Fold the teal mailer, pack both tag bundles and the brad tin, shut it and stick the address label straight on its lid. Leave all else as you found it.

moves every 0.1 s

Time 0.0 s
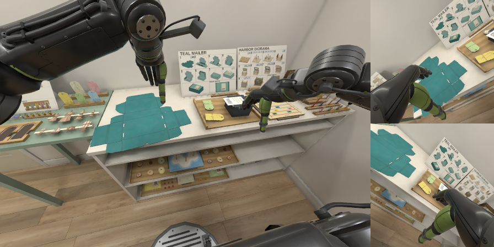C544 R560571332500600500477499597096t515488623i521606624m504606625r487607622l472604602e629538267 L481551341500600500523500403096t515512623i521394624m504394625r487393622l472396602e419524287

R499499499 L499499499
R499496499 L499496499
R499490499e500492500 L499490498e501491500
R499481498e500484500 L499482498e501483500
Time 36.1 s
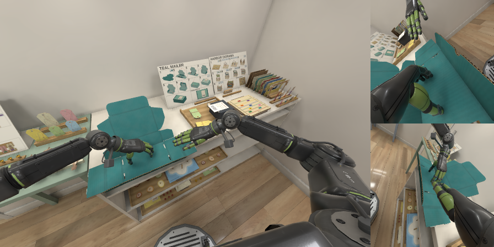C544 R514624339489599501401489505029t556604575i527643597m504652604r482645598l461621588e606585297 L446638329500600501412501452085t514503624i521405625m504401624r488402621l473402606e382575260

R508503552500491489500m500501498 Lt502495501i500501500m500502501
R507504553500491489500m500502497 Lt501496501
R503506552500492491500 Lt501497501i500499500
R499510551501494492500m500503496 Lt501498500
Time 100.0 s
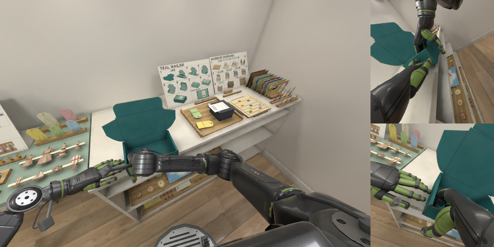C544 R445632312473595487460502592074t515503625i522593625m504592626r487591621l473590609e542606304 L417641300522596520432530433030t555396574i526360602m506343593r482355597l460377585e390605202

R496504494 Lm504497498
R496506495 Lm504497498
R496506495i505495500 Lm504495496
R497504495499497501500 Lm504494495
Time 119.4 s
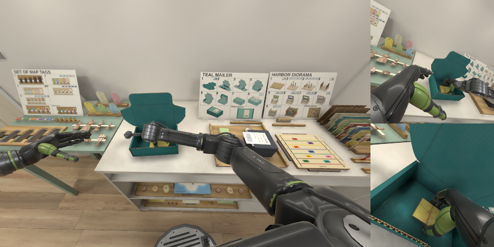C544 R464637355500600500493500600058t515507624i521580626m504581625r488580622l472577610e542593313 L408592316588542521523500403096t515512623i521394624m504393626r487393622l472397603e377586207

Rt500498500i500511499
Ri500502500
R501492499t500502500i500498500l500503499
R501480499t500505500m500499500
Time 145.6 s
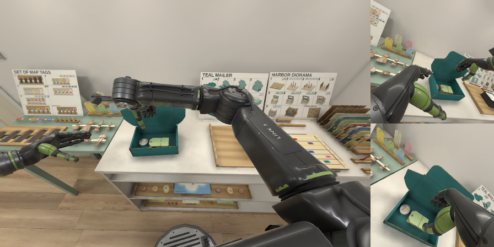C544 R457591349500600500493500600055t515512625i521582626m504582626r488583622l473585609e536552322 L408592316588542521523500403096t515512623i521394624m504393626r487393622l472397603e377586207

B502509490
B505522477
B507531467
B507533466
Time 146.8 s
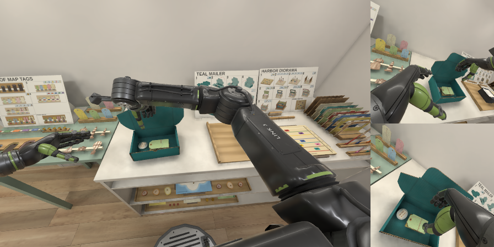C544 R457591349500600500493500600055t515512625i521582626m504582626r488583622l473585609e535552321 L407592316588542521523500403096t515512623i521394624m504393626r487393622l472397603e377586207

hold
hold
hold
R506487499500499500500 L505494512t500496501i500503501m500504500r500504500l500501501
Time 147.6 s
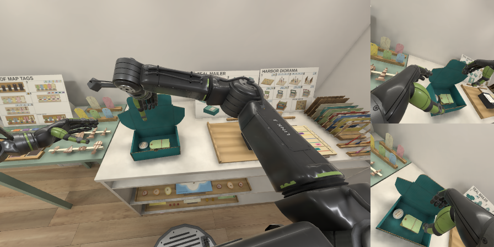C544 R462578349500600500488500599055t515512625i521582626m504582626r488583622l473585609e541545322 L411587331589541519521499402086t516501625i521401626m504400626r488400622l472402606e378590225

R515458514498495500500i500500499r500497500l500497500 L514479548t499494499i500510499m500511499r500512500l500506503
R510467527497497500500t500505500i500497500m500498500l500498500 L514479549500501500500t500495500i500510500m500512500r500511500l500510503
R505478536496498500500t500503500i500497500m500497499r500497500l500498500 L514481547500501500500t500488500i500510500m500512500r500509500l501512502
R501486535496499499500t500505500m500498499 L518483546t500487500i500512500m500512500r500511500l501512501
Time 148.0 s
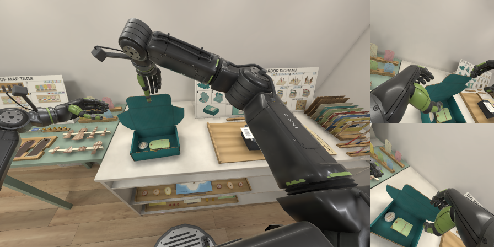C544 R466564360500600496482504598049t515515624i521580625m504580625r488580622l473582609e542539321 L416579352590541516518499402060t515491624i521417626m505416625r488416622l472415609e384589250

R501492527498500499500t500499500i500499500 L524487541500500500500t500491500i500503500m500501500r500504500l500504500
R501495514t500505500i500497500m500499500 L534494529t501480497i499510499m500505499r500505500l500504500
Rt500499500i500499500 L541502515t500498500i500505500m499505500r500505500l500503500
L539505506t500499500i500505500m499510500r500505500l500504500
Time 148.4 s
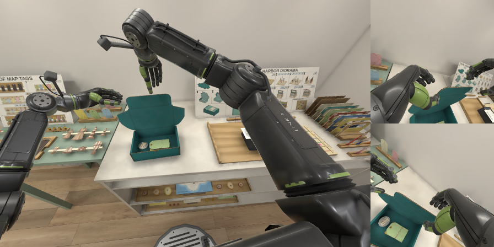C544 R466562367502600493482507598045t515518624i521577625m504578625r488579622l473581609e538537319 L429576365590541516518499402034t515474623i521427625m504423625r488424622l473422609e391588263

Ri500501500 L534503503501500500500t500502501i500504500m500504500r500505500l500504500
L528501503m500505500r500504500l500504500
R501500500 L524502504t500493499i500504500m500502500r500503500l500504500
L515501502t500499500i500501500m500502500
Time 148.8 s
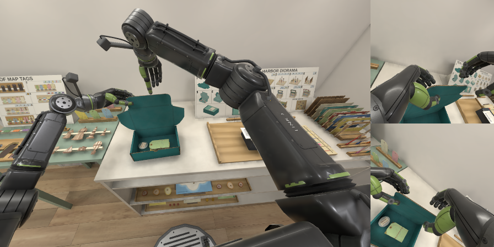C544 R466562367501600494482506598047t515516624i521578625m504578625r488579622l473581609e538537320 L441578367590541516518500402030t515475624i521431625m504430625r488429622l473427609e395590266

L506499500t500491498i500505499m500502499
Lt500502501i500499500m500501500
hold
hold
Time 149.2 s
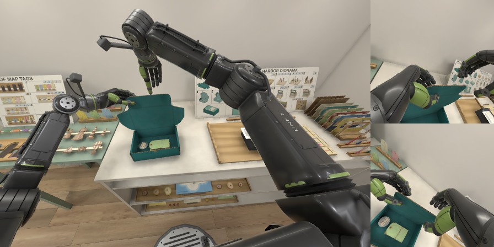C544 R466562367501600494482506598047t515516624i521578625m504578625r488579622l473581609e538537320 L443578367590541516518500402027t515473624i521432625m504431625r488430622l472428609e395590266

hold
Lt500495500i500504500m500504500r500505500l500505500
hold
Lt500495500i500504500m500505500r500505500l500505500
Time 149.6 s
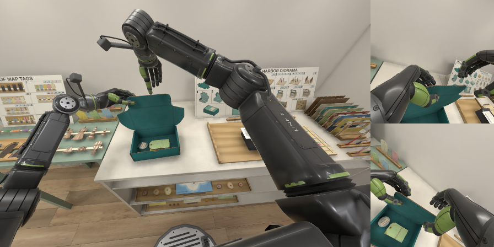C544 R466562367501600494482506598047t515516624i521578625m504578625r488579622l473581609e538537320 L442578367590541516518500402021t515471625i521435625m504435625r488434622l472432610e395590266

Lt500495500i500504500m500505500r500505500l500506500
Lt500495500i500504500m500505500r500505500l500506500
Lt500495500i500504500m500505500r500505500l500506500
Lt500495500i500504500m500505500r500505500l500506500
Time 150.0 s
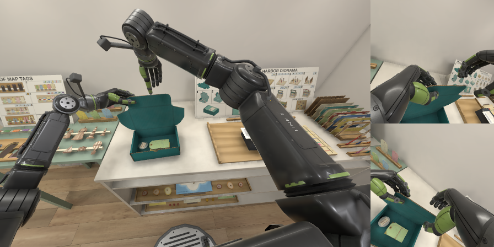C544 R466562367501600494482506598047t515516624i521578625m504578625r488579622l473581609e538537320 L442578367590541516518500402010t515465625i521439625m504441625r488440622l472440610e395590266

Lt500495500i500504500m500505500r500505500l500506500
Lt500495500i500505500m500505500r500505500l500506500
Lt500495500i500505500m500505500r500506500
Lt500498500i500505500m500505500
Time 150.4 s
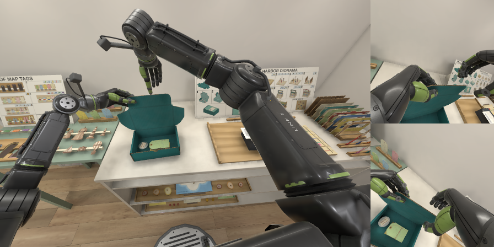C544 R466562367501600494482506598047t515516624i521578625m504578625r488579622l473581609e538537320 L442578367590541516518500402001t515461625i521445626m504446626r487446622l472446610e395590266

Li500505500m500500499r500501499
Lt501487495i500504498m500502498r500503499l501503500
Lt502476490i499508496m501505497
Lt503469485i499513493m501508496r501504498
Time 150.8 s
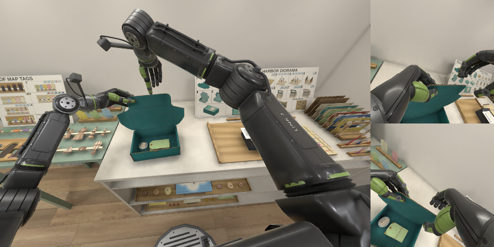C544 R466562367501600494482506598047t515516624i521578625m504578625r488579622l473581609e538537320 L442578367590541516518500402000t516459624i521446625m504446625r487447622l472448610e395590266

Lt503471486r501505498l500502499
Lt503472487
Lr501503499
L502498498502500500500r501504498
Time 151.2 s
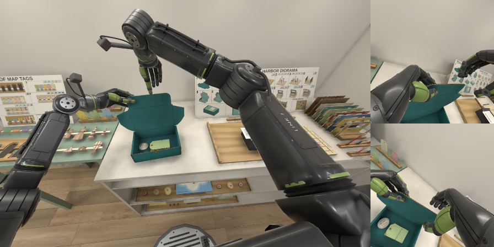C544 R466562367501600494482506598047t515516624i521578625m504578625r488579622l473581609e538537320 L443578367590541516518500402000t516458624i521446625m504447625r488448622l472450609e395590266

L502499496507500501500
L502500493512499502500
L502500492516499503500t502473487i499516493r500502499l501500500e498513487
L502500492517500503500
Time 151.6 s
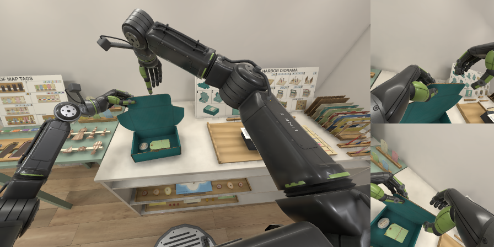C544 R466562367501600494482506598047t515516624i521578625m504578625r488579622l473581609e538537320 L443578365588540524518519404000t517458624i523445625m504447625r488449621l473450609e394594262

L502500492518500503500
L503501492518500503500
L503502492518500503500
L503502492518500503500t499474487i495517492m500505498r500501499
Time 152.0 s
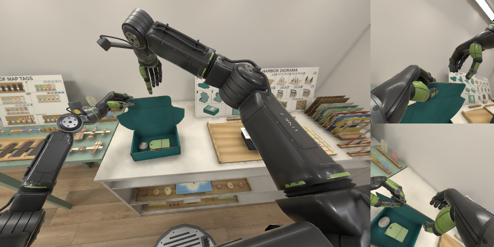C544 R466562367501600494482506598047t515516624i521578625m504578625r488579622l473581609e538537320 L443579363587536534516545412000t519457624i524444626m504448624r488450620l473450609e397602257

L503504493518500503500
L503505493518501503500t498475488i498519491
L502506493518500503500
L502506494518500503500t496478489i500522490m501506497
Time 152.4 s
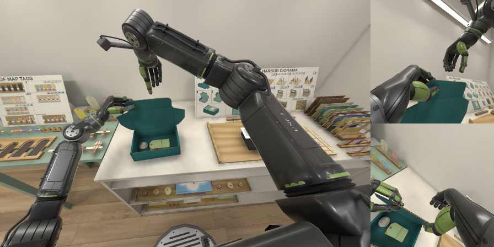C544 R466562367501600494482506598047t515516624i521578625m504578625r488579622l473581609e538537320 L444581360585530544514567427000t524456623i526442626m504450624r488451620l473450609e405611254

L502505494518500503500t491477488i494518492m500503498
L502506494518500503500
L502509495518500504500t490480490i498523490m500502499
L501510496518500504500t490482491i501525489m501504498
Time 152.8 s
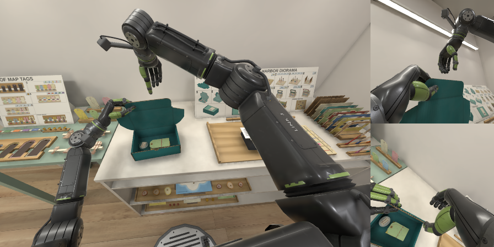C544 R466562368501600494482506598047t515516624i521578625m504578625r488579622l473581609e537537320 L444582359583522551510585448000t522452622i518441626m504449624r488451620l473450609e415618254

L501511497517500503500
R500505500 L501513498517500503500t489484492i502521492m500504499e518504506
R499513500499500500500 L500514498517500503500t487484492m500503499e511500507
R500520501l500499500 L499513499517500503500e508499508
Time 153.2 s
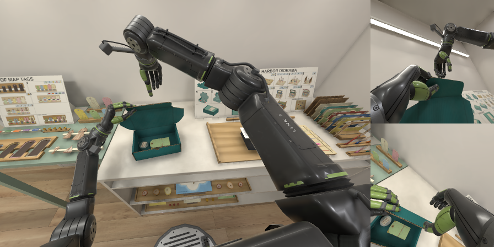C544 R465564368501600493482507598048t515516624i521578625m504578625r488579622l473581609e537539321 L444584358583513554506595468000t524451622i524439627m504449625r488451620l473450609e423621257

R500522501e506510503 L500513499518500503500t484484491i496522491e510497511
R500522500t500501500i500499500r500499500 L500513499518500504500
R500521499 L501512499517500504500t485484491i496525490m501508496
R501522499t500503500 L501512500517500504500t488486492i498529488m501510495
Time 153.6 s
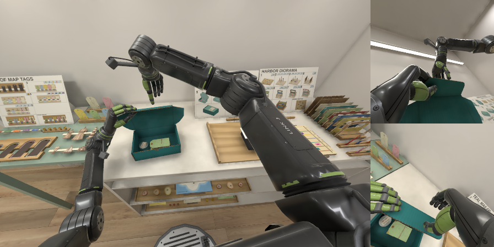C544 R465574368501600493482507598047t515516624i521578625m504578625r488579622l473580609e539544322 L444587357582501557502600495000t518451622i520438627m504444626r488450620l473450609e427619262

R500521499t500507499i500497499m500499500 L500512501517500504500
R500515500t500499500i501500500 L500513501516501504500
R500507500t500497500i500501500 L500512501516501504500
L500511501515501503500m500512494r501505498
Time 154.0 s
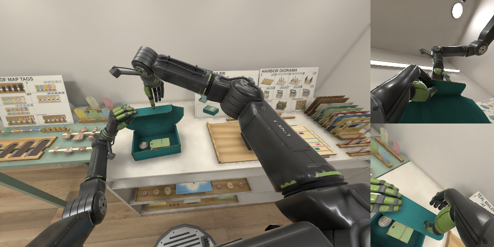C544 R465581368501600493482507598045t515517624i521577625m504577625r488578622l473580609e540548322 L444590358582489556496597524000t517454623i519441626m505444627r487447621l472449609e428613270

L501509500513501503500
R500502499t500503500i500499500r500499500l500498500 L501507500508500503500
R500507499t500509500i500496500m500499500
R501512499t500503500i500499500r500498500l500498500 L501504499499501501500
